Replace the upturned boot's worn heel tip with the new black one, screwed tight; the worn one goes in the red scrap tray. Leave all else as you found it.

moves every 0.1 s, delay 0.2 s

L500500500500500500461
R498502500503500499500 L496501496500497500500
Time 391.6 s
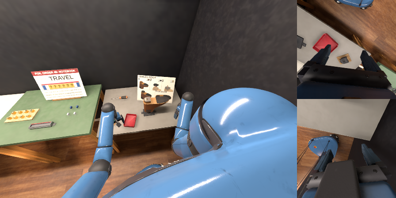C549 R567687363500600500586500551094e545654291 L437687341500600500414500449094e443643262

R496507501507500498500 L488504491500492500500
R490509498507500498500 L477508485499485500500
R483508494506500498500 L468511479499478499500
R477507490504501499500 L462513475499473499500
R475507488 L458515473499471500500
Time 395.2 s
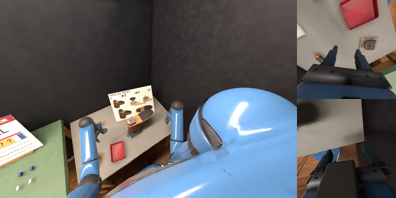C549 R549694356503599510587493549094e539656274 L405698320502600498473498404055e433649251

B530501466
B528501469
B524500473
B521500477
B518500480
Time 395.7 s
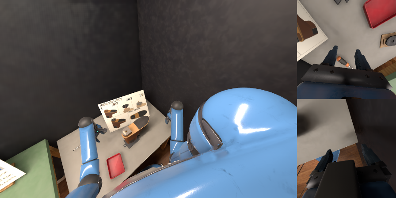C549 R549694356503599510587493549094e539656274 L406698320502600497473498404055e433649250

B515501484
B510501489
B506500493
hold
hold
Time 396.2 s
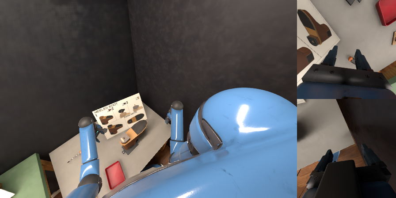C550 R549694355503600510587493549094e540656273 L406698320502600497473498404055e434649248

hold
hold
hold
hold
L490504496500494500500
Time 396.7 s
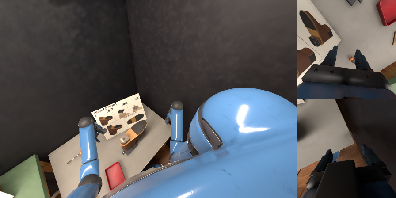C549 R549694356502599510587493549094e539656273 L405698321502600498473498404055e433649248

L480507491500487500500
L469511487500481501500
L460515484500475501500
L455517481500472501500
L453517480500471502500
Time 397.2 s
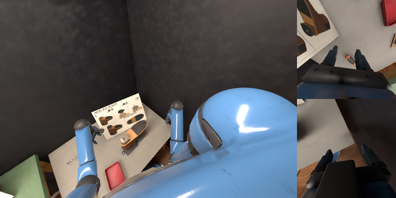C549 R549694356502599510587493549094e539656273 L395702316502600498495498400055e429649246

L453517480500470502500
L454516480500471502500
L459514482501474502500
L466512484501478501500
L475508488501484501500
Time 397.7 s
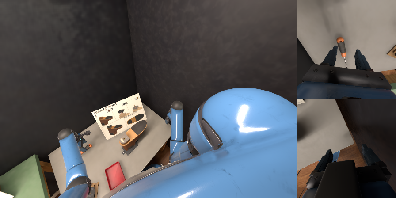C549 R549694356502599510587493549094e539656273 L369712305501600499549498413055e420647245

L483505493500489501500
L491503496500494501500
hold
hold
hold
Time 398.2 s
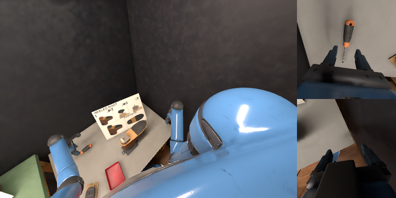C549 R549694356503599510587493549094e540656273 L359715301500600500568500427055e415645245

L500500500
hold
L499501500
L498508499500499500500
L497517498
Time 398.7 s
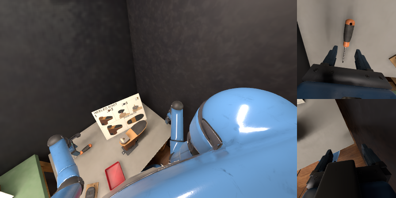C549 R549694356503599510587493549094e539656273 L359716301500600500568500426055e415645246

L498522498
L499524499
L499524499
L500523500
L501518500
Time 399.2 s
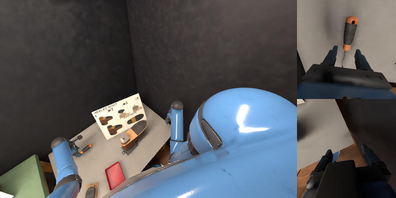C549 R549694356503599510587493549094e539656273 L358728300500600500569500427055e412643248

L500511500
L500505500
L500501500
hold
L500500500500500500460
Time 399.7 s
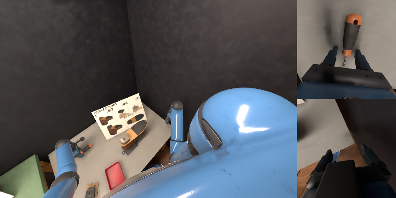C549 R549694356503599510587493549094e539656273 L358733300500600500569500427055e410641250

L500500500500500500460
L500499500500500500460
L500499500500500500460
L500500500500500500465
hold
hold
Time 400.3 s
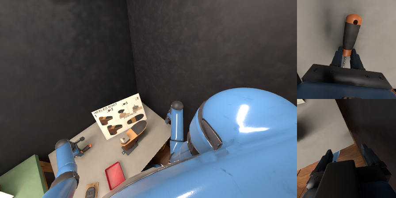C549 R549694356502599510587493549094e539656273 L358733300500600500569500427026e410641250

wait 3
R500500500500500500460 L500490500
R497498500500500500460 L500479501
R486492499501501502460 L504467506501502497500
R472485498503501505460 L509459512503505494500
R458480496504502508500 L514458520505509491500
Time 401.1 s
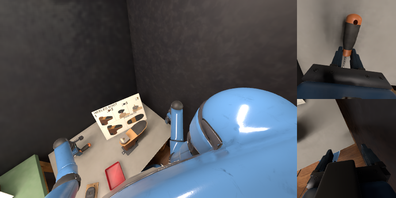C549 R547692355502599510587494548078e539656273 L358725301502600501568499426026e413643248

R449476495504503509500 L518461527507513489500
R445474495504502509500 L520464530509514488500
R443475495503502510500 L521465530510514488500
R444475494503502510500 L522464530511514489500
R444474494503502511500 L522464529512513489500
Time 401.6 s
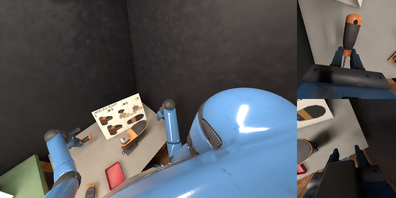C549 R520680353487598518590504544052e539656271 L368704315521597512549500413026e411641251

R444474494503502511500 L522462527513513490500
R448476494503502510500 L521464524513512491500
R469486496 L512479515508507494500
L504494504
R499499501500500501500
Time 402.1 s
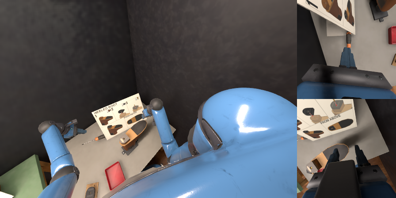C549 R493668350473593524590515542052e537656275 L378686328540588525531513406000e409638255

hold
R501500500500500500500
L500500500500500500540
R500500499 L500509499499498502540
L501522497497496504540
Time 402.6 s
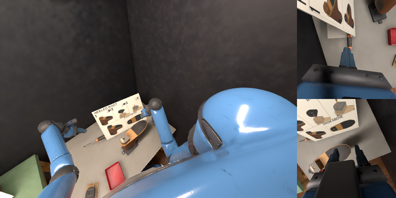C549 R493668350473593524590516542052e537656275 L378686328541588525531512406000e409638255

L502537494495493506540
L502548492493491508540
L502550492493490509527
L501545493495491509500
L501535495497493507500
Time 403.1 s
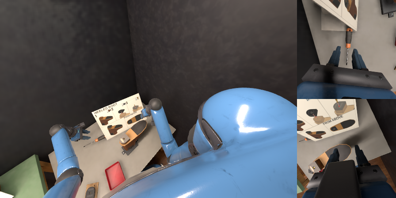C549 R493668350473593524590516542052e537656275 L379707325527594520542507410050e415642253

L500524497499495505500
L500513498
L500505499
L500501500500500501500
hold
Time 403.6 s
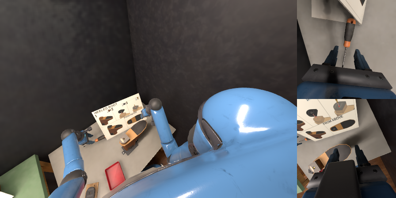C549 R493668350473593524590516542052e537656275 L379719323518596519548508413050e417643251

hold
hold
L501507501500500500492
L503515502500501500500
L504519503
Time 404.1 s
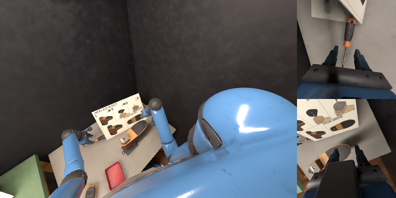C549 R493668350473593524590516542052e537656275 L380720324518597519548509413050e417643252

L503520503
L503519503
L503518503
L502513503500500500500
L502508501
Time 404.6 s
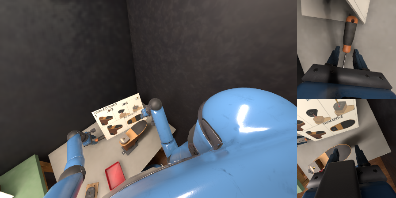C549 R493668350473593524590516542052e537656275 L381731325518597519548508412042e414639257

L501503501
hold
hold
L500501500500500500460
L501501500500500500460
L501501500500500500460
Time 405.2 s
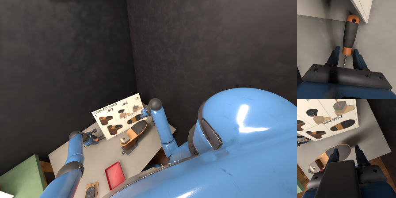C549 R493668350473593524590516542052e537656275 L382733326518597518548508412042e413637259

L500501501501500500461
hold
hold
hold
hold
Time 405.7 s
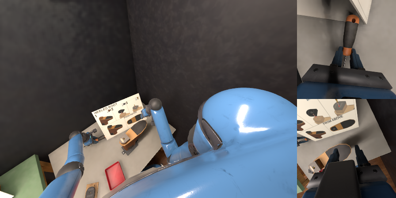C549 R493668350473593524590516542052e537656275 L382733326518597518547508412026e413638259

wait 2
L492495496
L484489490
R497499500500500501500 L480483486
R494497499500500502500 L480478485500501499500
R485495498501501504500 L484465490501506497500
R476492497501502507500 L492453497502510495500
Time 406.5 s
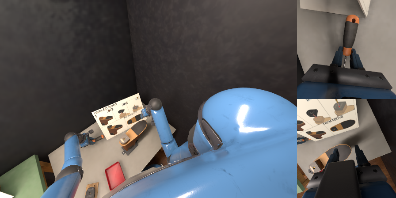C549 R492667350472593524589517542052e537656275 L375727321518596519547508412026e412640253

R471490497501502508500 L504448507503513492500
R469490498501503509500 L514447516505516490500
R467490498501503510500 L521448522507517490500
R466488497501502511500 L524450525509516490500
R465487497501502511500 L526451526511515489500
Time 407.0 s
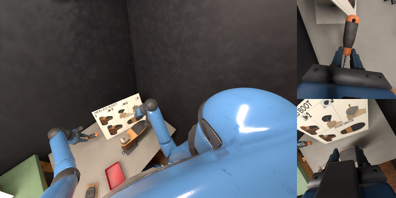C549 R478663349461588527588528538052e535656277 L376702324534592519527510404026e410638255

R464487497500503511500 L527452527512515489500
R466488496500503510500 L525457524512513490500
R470489497501502509500 L522464522512510491500
R476491498501501508500 L517473517510507493500
R483494498500501506500 L512481511507505496500
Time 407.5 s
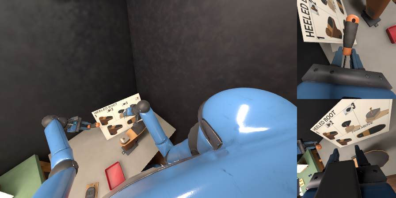C549 R459656347446579530583544534052e532656279 L389677337556579525505527404026e408633262

R492497499 L506489505504503498500
L502496502
hold
hold
R500499500 L500499500
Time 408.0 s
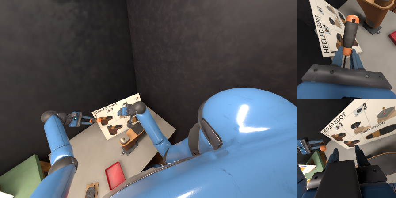C549 R452654347441575531580549533052e531655279 L393670342562573528500536407026e407632263

R500494500e500495500 L500494500e500495500
R500486500e501487499 L500486499e500486500
R501479499e501480499 L500479499e500480500
R501477499e500479500 L500476499e500479500
R501478499e500480500 L500477499e500480500
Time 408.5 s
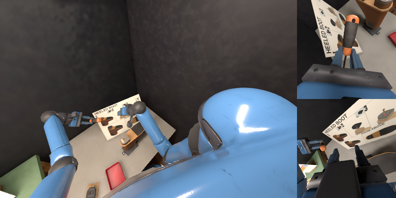C549 R453654347441575531580549533052e531655279 L393670341562573528500536407026e408632263

R500483500e501481499 L500483500e500481500
R500492500e502488498 L500492500e500488500
R500498500
hold
hold
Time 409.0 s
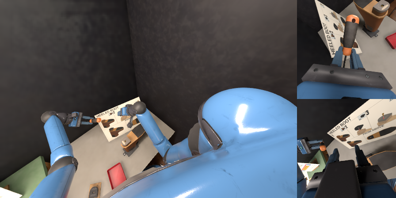C549 R453655347441575531580549533052e531655279 L393670342562573528500536407026e407632263

hold
hold
B495498498
B485495495
L502498499 B472492491
B461488488
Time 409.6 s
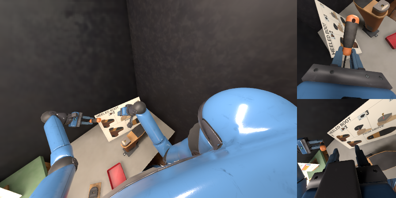C550 R453655347441575531580549533052e533655278 L394671341562573528500536407026e410632261

B452485485
B446483483
B442483481
B441483481
B443483482
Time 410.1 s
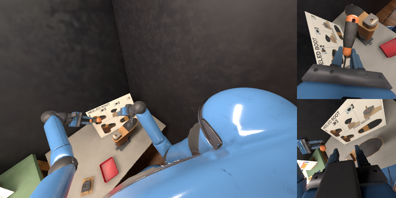C549 R452654347441575531580549533052e533655277 L393670342562573528500536407026e410632262

B448484483
B455487485
B465489488
B476492492
B489496496
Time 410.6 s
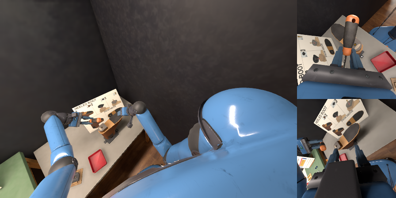C549 R452654347441574531580550533052e531655279 L393670342561574528500536407026e408632263

hold
hold
hold
hold
hold
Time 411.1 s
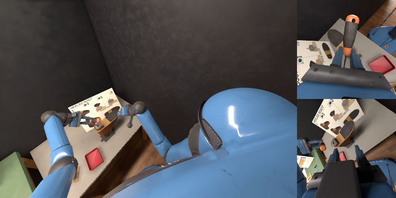C550 R453654347441575531580549533052e532655279 L394671341562573528500536407026e408632262

hold
hold
hold
hold
R491499501500500502500 L507500507502501497500
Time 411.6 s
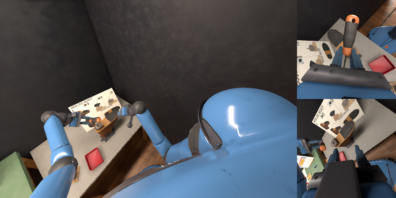C549 R452654347441574531580549533052e530655280 L393670342562574528500536407026e407632264

R484495499500501504500 L518498512504503493500
R478491497499501507500 L528498518506505490500
R473488496499501509500 L533499523507505489500
R472489497499501509500 L533499523507504489500
R474493498499501508500 L530497520507503489500
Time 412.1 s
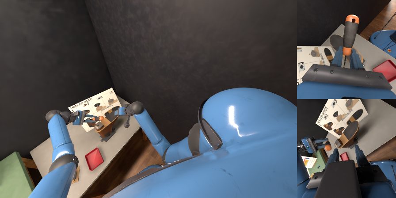C549 R445652347436570531577556532052e528655281 L402670348571564529500542409026e408629268

R480498500499501505500 L523496513505503490500
R486501501500501503500 L516495506503502492500
R493501501 L509496502
R498500499 L504498500
hold
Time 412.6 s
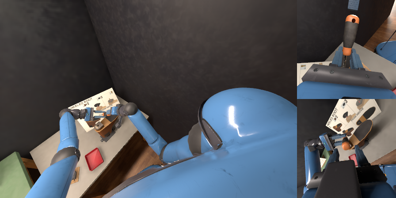C549 R434650346430564532571564530052e525654282 L415668355583548530503550413026e410626271

hold
hold
L500500500500500499500
hold
hold
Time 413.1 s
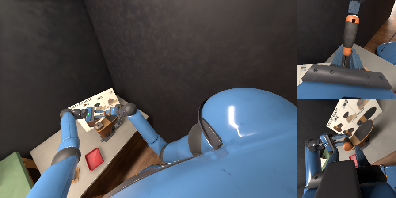C549 R433650346430564532571564530052e525654282 L416668356583547530503550413026e410626272

hold
hold
hold
R501499500 L501498500
hold
hold
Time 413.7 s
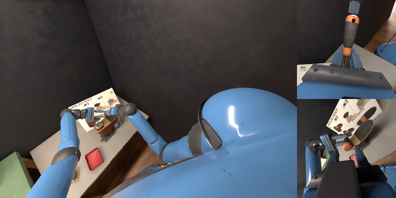C549 R433650346430564532571564530052e525654282 L416668356583547530504550413026e410626272

L500500499
hold
R496503501
R489509504500499500500
R483515507
R479518509
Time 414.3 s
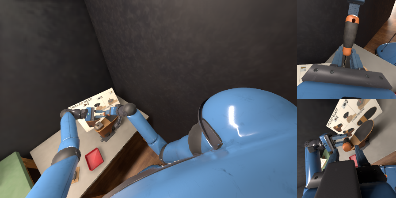C549 R431652347430564532571564530052e524654283 L416668356583547530504550413026e410626272

R478520510
R478519510
R482516508
R487512505500500500500
R493507502
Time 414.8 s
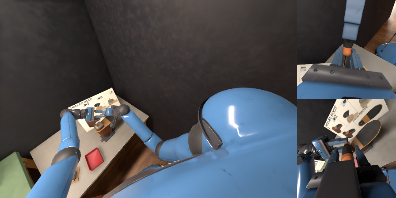C549 R420662353430564531571564530052e519652287 L416668356583547530504550413026e410626272

hold
hold
R500500500500500500460
R500500500500500500460
R500499500500500500460
hold
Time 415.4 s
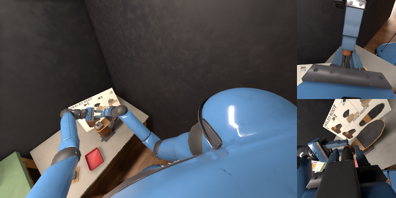C549 R418664353430564531571563530052e518652287 L416668356583547530504550413026e410626272

hold
R501500500500500500460
R500500500500500500468
R500499500
hold
